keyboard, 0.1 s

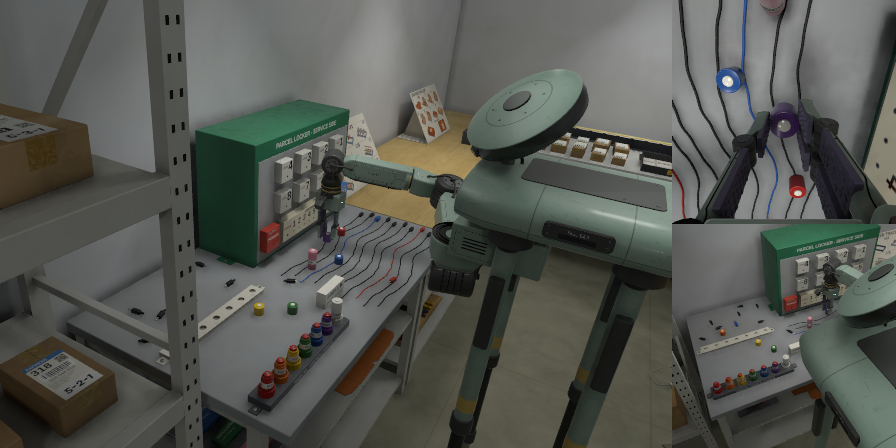R 34 778 1545, 0 100 1, -88 -1 48, 27. Base. Camera 857, 3 43 90, 100 -8 0

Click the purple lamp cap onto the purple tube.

> d1 r7 s23 x8
